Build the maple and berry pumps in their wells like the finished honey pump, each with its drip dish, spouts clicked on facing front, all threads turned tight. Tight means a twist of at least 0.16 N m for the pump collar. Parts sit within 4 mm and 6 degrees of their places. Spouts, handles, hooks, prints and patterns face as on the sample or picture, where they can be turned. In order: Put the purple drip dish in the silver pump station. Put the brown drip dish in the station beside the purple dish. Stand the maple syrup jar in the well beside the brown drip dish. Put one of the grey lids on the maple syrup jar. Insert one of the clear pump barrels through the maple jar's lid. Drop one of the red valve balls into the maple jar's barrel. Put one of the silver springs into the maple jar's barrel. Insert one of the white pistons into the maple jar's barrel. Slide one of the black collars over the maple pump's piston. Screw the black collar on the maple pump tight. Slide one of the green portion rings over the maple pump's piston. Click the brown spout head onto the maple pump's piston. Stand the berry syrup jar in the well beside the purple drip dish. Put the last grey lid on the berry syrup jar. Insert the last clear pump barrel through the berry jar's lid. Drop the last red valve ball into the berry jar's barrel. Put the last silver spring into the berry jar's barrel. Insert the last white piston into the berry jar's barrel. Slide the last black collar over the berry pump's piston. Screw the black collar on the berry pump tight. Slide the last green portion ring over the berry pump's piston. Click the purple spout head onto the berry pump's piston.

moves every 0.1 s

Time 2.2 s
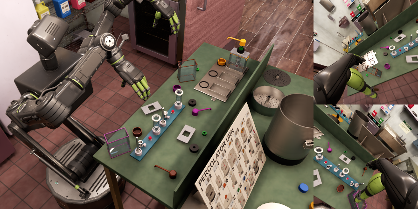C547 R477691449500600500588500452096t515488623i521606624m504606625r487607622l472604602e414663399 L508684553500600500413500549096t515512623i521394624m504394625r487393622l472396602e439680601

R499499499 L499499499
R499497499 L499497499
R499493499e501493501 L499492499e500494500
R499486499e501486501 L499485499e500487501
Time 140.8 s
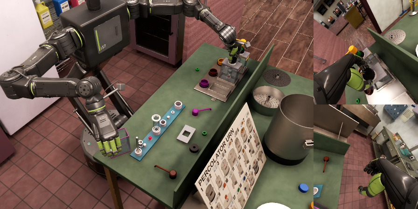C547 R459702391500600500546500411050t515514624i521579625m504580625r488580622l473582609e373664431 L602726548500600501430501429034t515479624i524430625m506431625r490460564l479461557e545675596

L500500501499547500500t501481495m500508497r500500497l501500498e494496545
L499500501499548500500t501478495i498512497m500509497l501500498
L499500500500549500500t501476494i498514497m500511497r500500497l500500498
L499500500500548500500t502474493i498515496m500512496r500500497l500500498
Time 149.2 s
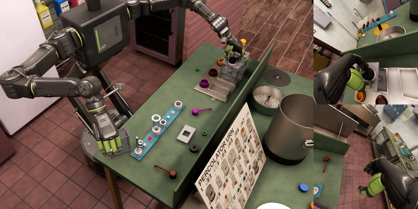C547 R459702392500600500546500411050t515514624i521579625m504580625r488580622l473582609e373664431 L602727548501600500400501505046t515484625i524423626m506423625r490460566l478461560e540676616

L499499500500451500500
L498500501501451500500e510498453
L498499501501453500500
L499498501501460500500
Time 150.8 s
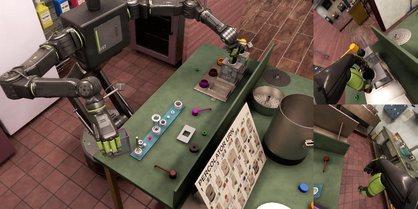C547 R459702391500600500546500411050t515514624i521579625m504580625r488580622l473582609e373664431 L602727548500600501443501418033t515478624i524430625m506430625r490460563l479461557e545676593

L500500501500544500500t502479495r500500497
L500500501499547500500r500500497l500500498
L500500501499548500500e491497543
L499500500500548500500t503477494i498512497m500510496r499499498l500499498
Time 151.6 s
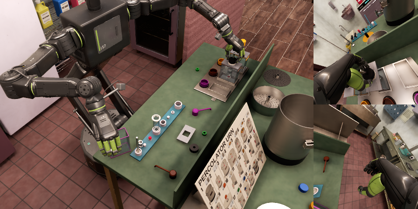C547 R459702392500600500546500411050t515514624i521579625m504580625r488580622l473582609e373664431 L602727548501600500411501546033t516478624i525430626m506431625r490459557l479459552e537676624

L500500501500539500500r500499499
L499500500500538500500
L499500500500538500500
L499500500500539500500i497515496r500498499l500499499
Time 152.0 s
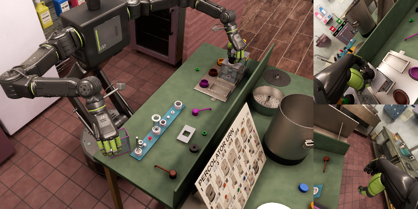C547 R459702392500600500546500411050t515514624i521579625m504580625r488580622l473582609e373664431 L602727548500600499445501583033t515478624i525430625m507431625r490458556l478459551e538677623

L498500500500541500500e511503473
L498500500500544500500
L498500500500543500500
L499500500500538500500t502473492i498514496
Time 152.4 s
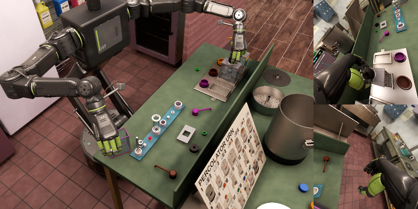C547 R459702392500600500546500411050t515514624i521579625m504580625r488580622l473582609e373664431 L602727548500600498512502599033t516478624i524430625m506431625r490457556l478458551e543679607

L498499500500526499500t501487497i499507498m500506498
L498498500500513499500t500501500i500499500m500499500
L498498501501503500500t500502500i500497500m500497500
L498498501501498500500t500504500i500495500m500495500
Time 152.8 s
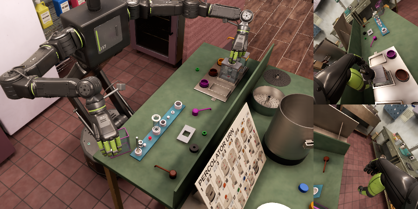C547 R459702391500600500546500411050t515514624i521579625m504580625r488580622l473582609e373664431 L602727547500600498535502594037t516480625i524428625m506429625r490457556l478458551e545679596

L499499501500491500500t500505500i500494500m500493500r500502502l500501502
L500499501500481500500t499504500i500496500m500495500r500501504l500501503
L499499502500470499500t499501500r500502507l501502506
L499499501500460499500l500501503e488494550
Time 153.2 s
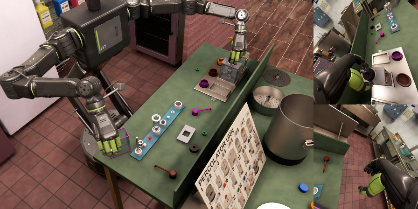C547 R459702391500600500546500411050t515514624i521579625m504580625r488580622l473582609e373664431 L602727547500600499508501600047t515485625i524423625m506423625r490458560l478459554e542680609

L499498501499457500500r500500504
L498498500499459500500t500499500r500500502l500500502
L499499500499461500500r500500502
L499498499499462500500
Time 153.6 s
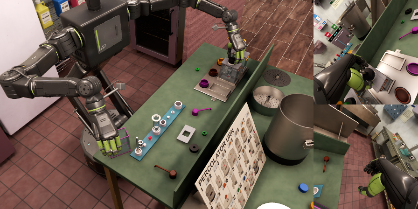C547 R459702392500600500546500411050t515514624i521579625m504580625r488580622l473582609e373664431 L602727548501600499449501586046t515483624i524423625m506423625r490459564l478460557e538676623

L499498500500463500500r500500502l500500502
L499499501500462500500r500501501
L499499501500460500500r500501501
L499499500500457500500l501501501
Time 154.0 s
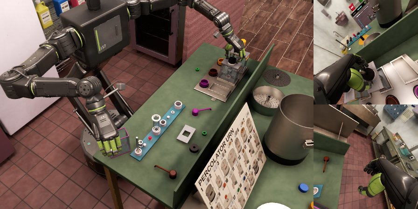C547 R459702392500600500546500411050t515514624i521579625m504580625r488580622l473582609e373664431 L602727548501600500414501551046t515483624i524423625m506423625r490460566l478460559e537675623

L500499500500454500500
L500499500500452500500
L499499501500451500500
L499499501501451500500
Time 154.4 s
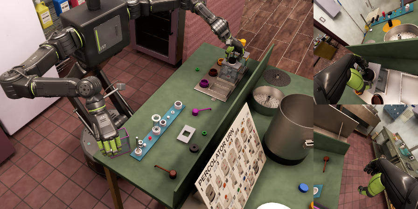C547 R459702391500600500546500411050t515514624i521579625m504580625r488580622l473582609e373664431 L602727548501600499403501476046t515483624i524423625m506423625r490460566l479461560e542676611

L499499501501452500500e509499454
L498499501501454500500
L498498501500460500500
L498500501500469501500t500495500i500505500m500505500
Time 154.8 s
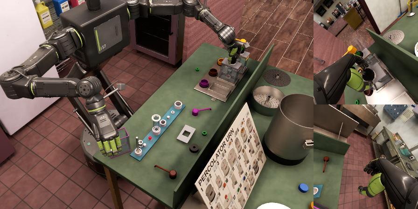C547 R459702391500600500546500411050t515514624i521579625m504580625r488580622l473582609e373664431 L602727548501600500434501425046t515483624i524423625m506423625r490460566l479461560e545676593

L499499501500483501500
L499499501500493500500t500495500i500505500m500505500
Lt500495500i500505500m500505500
Lt500501500i500502500m500505500
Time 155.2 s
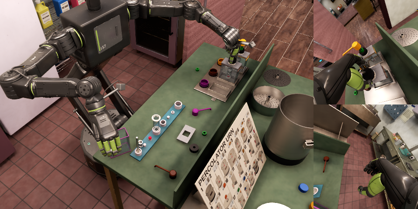C547 R459702391500600500546500411050t515514624i521579625m504580625r488580622l473582609e373664431 L601727548500600500453500412037t515480625i524428625m506428625r490460566l479461560e545677588

Lt500494499i499503499m500502499
Lt501483496i499507498m500506497r500500498l500500498
Lt502472492i498511497m499510496r500500497
Lt503472492i499512497m499511496l501500497
Li498514497m499513496r500500497
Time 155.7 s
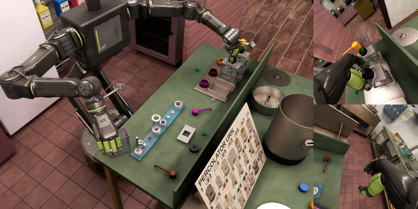C547 R459702391500600500546500411050t515514624i521579625m504580625r488580622l473582609e373664431 L601727548500600500453500412033t515477624i524429625m506429625r490460563l479461557e545677588

Lm500513496r500500497l501499497
L500499501500503500500
L500500501500513500500t502473492r500500497l500500498
L499500501500525500500m500512496r500500497l500500498
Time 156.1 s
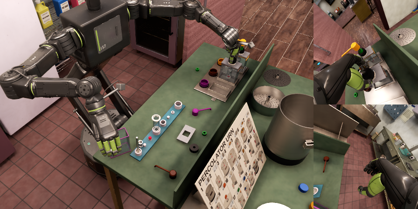C547 R459702391500600500546500411050t515514624i521579625m504580625r488580622l473582609e373664431 L602727548500600500446500416033t516477624i523430625m506430625r491460560l479460554e545677591

L500500501500537500500e498494536
L500500501500545500500
L500500502500548500500t501473492r499499498l500499498
L500501501500548501500
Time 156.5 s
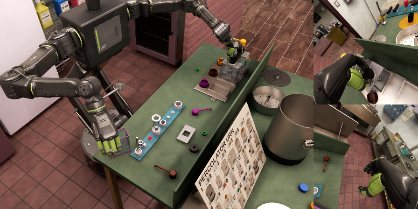C547 R458702391500600500546500411050t515514624i521579625m504580625r488580622l473582609e373664431 L602727548501600501407501464033t516477624i523430625m506430625r491460558l479460552e543675608

L500501501499548501500
L500501501499547500500r500498499l500499499
L500501501499546500500
L500501501499544500500e493497518
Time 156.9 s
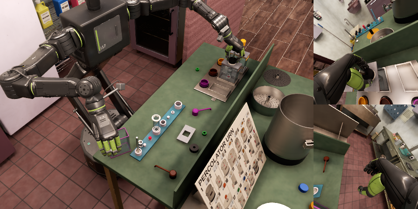C547 R458702392500600500546500411050t515514624i521579625m504580625r488580622l473582609e373664431 L602727548501600500403501526033t515477624i523430625m506430625r490459556l478459551e538676622

L500500500499541500500
L500500500500538500500
L500501500500538500500
L500501500500538500500
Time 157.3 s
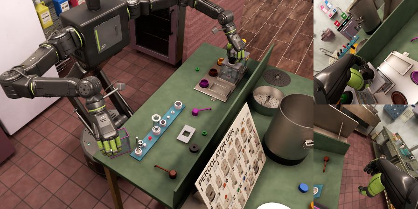C547 R459702392500600500546500411050t515514624i521579625m504580625r488580622l473582609e373664431 L602727548501600500436501577033t515478624i523430625m506430625r490458556l478458551e537676624

L500500500500539500500
L499501500500542500500
L499501500500544501500t500473491r500499500
L499500500500541501500
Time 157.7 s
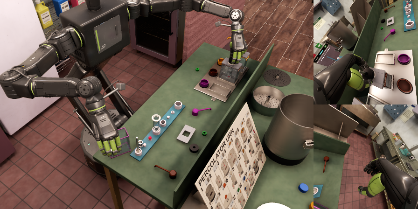C547 R459702392500600500546500411050t515514624i521579625m504580625r488580622l473582609e373664431 L602727548501600499500501600033t515478624i523430625m506430625r490458556l478458551e542679612

L499500500500535500500t500477493i499511497m500510497
L498500500500523500500t500490498i500505499m500504499
L498499500500511501500t500501500i500499500m500499500r500501500
L498499501501503501500t500503500i500497500m500497500
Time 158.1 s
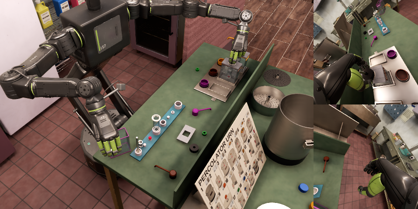C547 R459702391500600500546500411050t515514624i521579625m504580625r488580622l473582609e373664431 L602727547500600497535502594035t516479624i524429625m506430625r490457556l478458551e544679596

L498499501501497500500t500504500i499495500m500495500
L499499501501488500500t499504500i500494500m500494500r500502502l500501503
L499499501500479500500i500496500m500496500r500501506e495500535
L499498501500468500500t500501500i500499500r500501506l501502506
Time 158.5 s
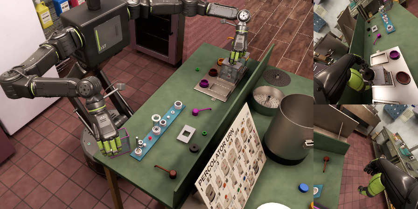C547 R459702391500600500546500411050t515514624i521579625m504580625r488580622l473582609e373664431 L602727547500600499519501598045t515483624i523423625m506424625r490459559l478459553e543680604

L499498501500459500500l500501504
L499499501499458499500l500500502
L498499500499460499500r500500502l500500502
L498498499499461500500
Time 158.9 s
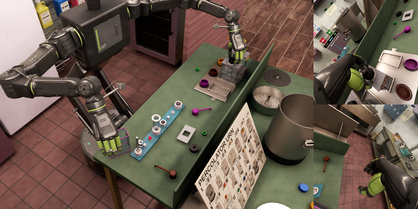C547 R459702392500600500546500411050t515514624i521579625m504580625r488580622l473582609e373663431 L602727548501600500459501591045t515483624i523424625m506423625r490460563l478460557e538678622

L499498499499462500500r500500502e496491511
L499499500499462500500r500500502l500500502
L499499501500461500500
L499499501500458501500e504504489
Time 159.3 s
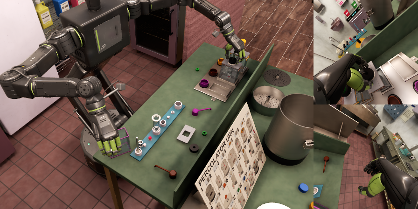C547 R459702391500600500546500411050t515514624i521579625m504580625r488580622l473582609e373664431 L602727548501600500420501561045t515483624i523424625m506423625r490460565l478461559e537675624

L500498500500456500500
L500499501500453500500
L499498500500452500500
L499499500501451500500e512498460
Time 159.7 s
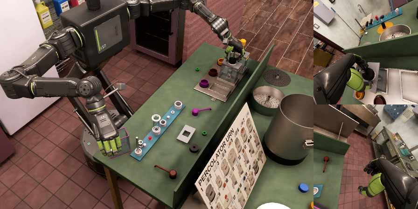C547 R459702392500600500546500411050t515514624i521579625m504580625r488580622l473582609e373664431 L602727548501600499401501489045t515483624i523424625m506423625r490460566l478460560e541677615

L499499500501451500500
L499498501501451500500e508497453
L498499501501455500500
L498498501500463500500
